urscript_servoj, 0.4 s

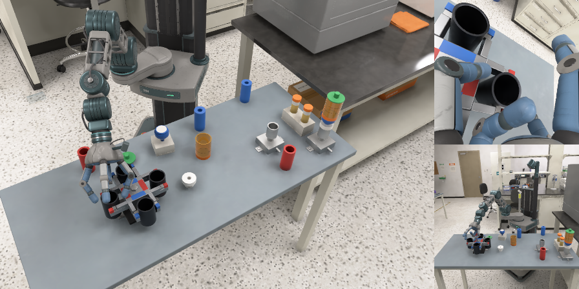R joints 33 -45 32 92 -10 6 82, 794 99 115, 69 33 -64, 43 -90 1, 64, tips 0 -43 156, 93 0 158, 0 41 157, 24 0 99. Torso joints 500. Base. Camera 1386 514 1055, -68 -11 -73, -21 98 4
servoj([0.5705, -0.7855, 0.5612, 1.6080, -0.1742, 0.1103, 1.4364])
rq_move(152)
set_thumb([0.000, -0.043, 0.156])
set_index([0.093, 0.000, 0.158])
set_middle([0.000, 0.041, 0.157])
set_ring([0.024, 0.000, 0.099])
set_torso([0.500])
set_base([0.000, 0.000, 0.0000])

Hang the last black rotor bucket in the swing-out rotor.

servoj([0.5687, -0.7857, 0.5582, 1.6077, -0.1723, 0.1149, 1.4354])
rq_move(159)
set_thumb([0.000, -0.037, 0.159])
set_ring([0.023, 0.000, 0.099])
set_base([0.000, 0.000, 0.0003])
